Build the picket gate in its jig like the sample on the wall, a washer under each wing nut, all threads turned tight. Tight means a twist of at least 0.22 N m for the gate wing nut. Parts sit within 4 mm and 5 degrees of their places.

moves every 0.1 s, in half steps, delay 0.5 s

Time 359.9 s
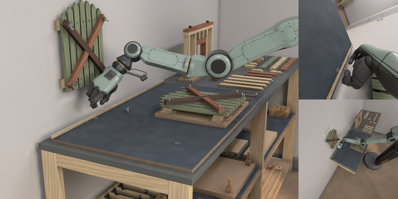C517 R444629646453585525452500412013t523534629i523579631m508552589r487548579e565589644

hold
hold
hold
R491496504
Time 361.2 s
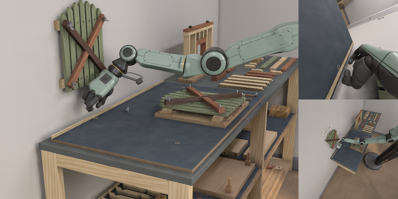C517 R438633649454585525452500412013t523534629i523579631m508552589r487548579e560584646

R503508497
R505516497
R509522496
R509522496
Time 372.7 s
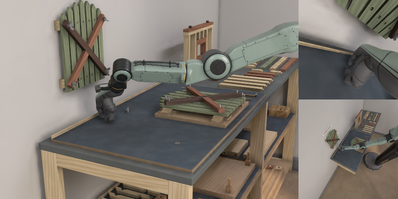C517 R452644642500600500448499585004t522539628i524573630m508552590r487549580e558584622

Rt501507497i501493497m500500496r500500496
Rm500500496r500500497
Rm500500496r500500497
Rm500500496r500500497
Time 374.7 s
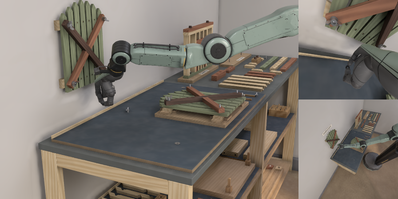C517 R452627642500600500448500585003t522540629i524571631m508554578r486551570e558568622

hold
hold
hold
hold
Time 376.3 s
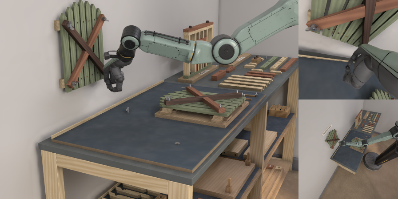C517 R463616649500600500448500585003t522540629i524571631m508554578r486551569e568573626

R609508574
R608508576
R608508576
R608510576
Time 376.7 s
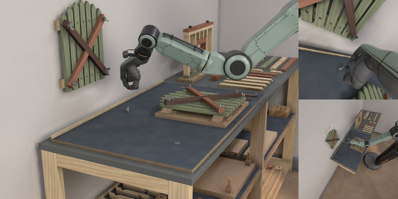C517 R477617659499600500448499585003t522540629i524571631m508554576r486552568e581589631

R605508575
R600508570
R590508562
R577508553
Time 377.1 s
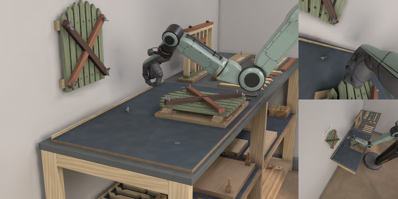C517 R503618676499600500448499585003t522540629i524571631m508554576r486552568e597602638

R563508544
R550510535
R535512524t501507497i502492496
R522514515
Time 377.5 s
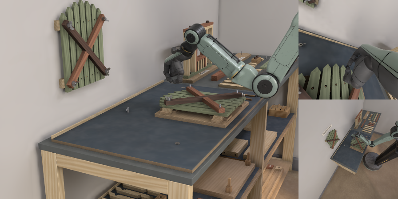C517 R526620692499600500448499585003t522540629i524571631m508554576r486552568e613610642

R510508508i501493496r500500499
Rt500504498i500495497
Rt500503499i500496498m500500501r500500501
Rm500500502
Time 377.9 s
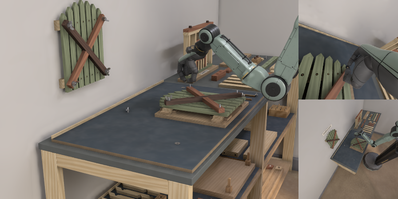C517 R539622702500600500448500585003t522540629i524571631m508554576r486552568e623613644

R500502498r500499502
R498504499
R498506500
R500506500
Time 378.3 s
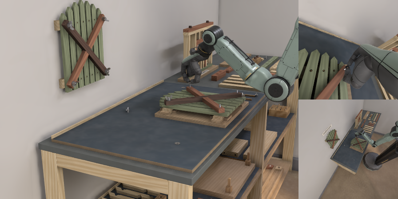C517 R544624704500600500448500585003t522540629i524571631m508554576r486552567e625613644

R500504500
R500502500
R498502500
R500502498
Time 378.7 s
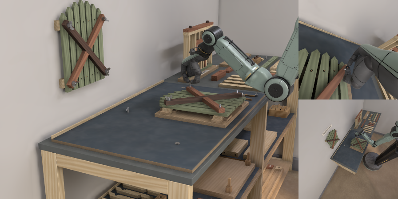C517 R543624704500600500448500585003t522539629i524570631m508554578r486551569e625614643

R501500498
R504500501
hold
R500502502
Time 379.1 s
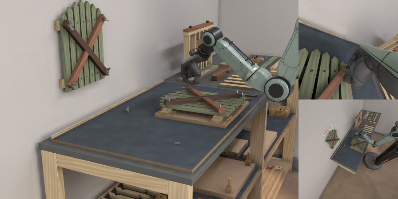C517 R543625704500600500448500585003t522539629i524570631m508554578r486551569e625614643

R499502502
R498504500
R500504498t501505498m500500501r500500501
hold
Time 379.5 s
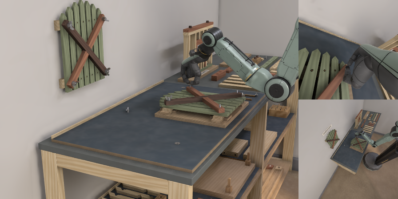C517 R543625704500600500448500585003t522539629i524570631m508554578r486551569e625614643

hold
R500504500i501496498
R500510500m500500499r500500499
R500510500t501506498
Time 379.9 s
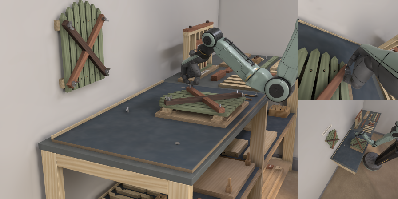C517 R543626705500600500448500585003t522539629i524570631m508554578r486551569e626614643

R500508500
R500506500i501495498m500500499r500501499
Rm500500498r500501499
Rt501506497
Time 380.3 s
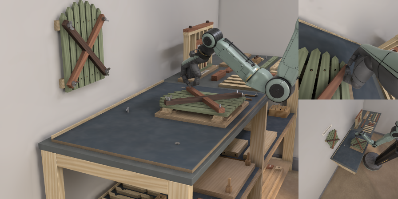C517 R543627704500600500448500585003t522539629i524570631m508554579r486551570e626614643

Rr500500499
Rt501505498
Rt500502499i500498499
Rt500499500i500501500r500500501
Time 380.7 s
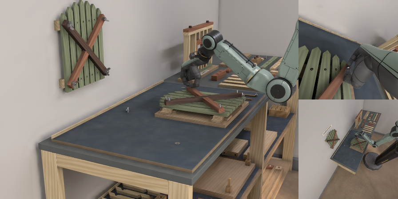C517 R543628704500600500448500585003t522540629i525570631m508554578r486551569e627614642

hold
Rt500499500i500502500
Rt500498500
Rt500497500i499504500
Rt500494500i499508500m500499504r500499502
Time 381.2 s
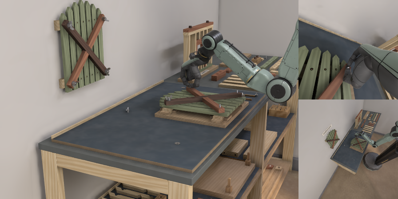C517 R543628704500600500448500585003t522540629i525570631m508554576r486551568e627614642

Rt500496500i498509500m500499508r500498506
Rt500498500i499507500m500499510r500497508
Ri499504500r500498507
Ri500499500m500500506r500499505
Ri500497500
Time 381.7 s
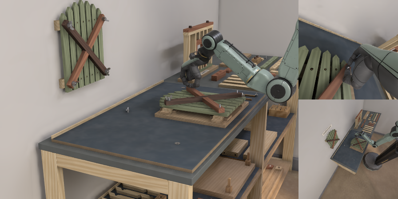C517 R543629704500600500448500585007t522537629i524573631m508554576r486551569e627614642

Rr500500502
hold
R500498498
R493486496
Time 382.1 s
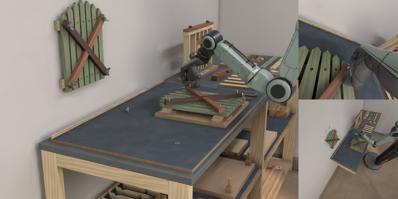C517 R543629704500600500448500585014t522534629i523582631m508552586r486548577e627614642

R482472492
R458476480500496500500
R434490465500490500500
R410504454500478500500
R396512448498466500500
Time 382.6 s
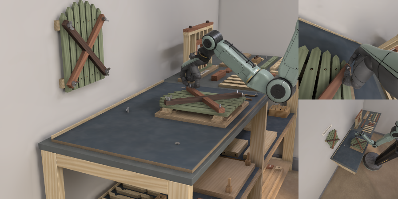C517 R543628704500600500448500585012t522534629i523579631m508552589r486548579e627614642

R391516445498458500500
R387518444500454502500
R387518444500452502500
R389518443499452502500
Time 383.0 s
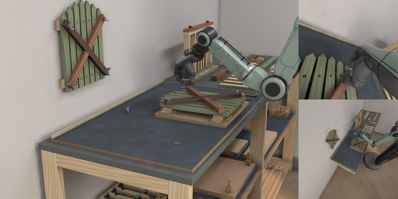C517 R534624700500600500445500584012t522534629i523578631m508552589r486548579e620612643

R389516443499454502500
R394516446499460502500
R408516455499472504500
R427516463499482504500
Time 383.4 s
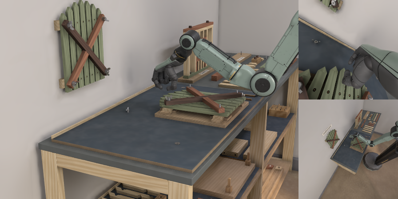C517 R511628688501600500423501564012t522534629i523578631m508552589r486548579e609607644

R448516474
R467518483
R485514491
R496504499500500502500
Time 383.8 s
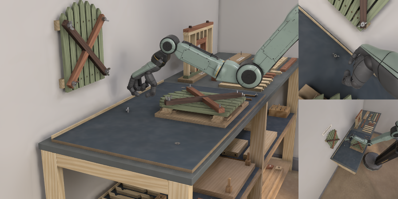C517 R487631676502600500406502535012t522534629i523578631m508552589r486548580e594598645

hold
hold
hold
hold
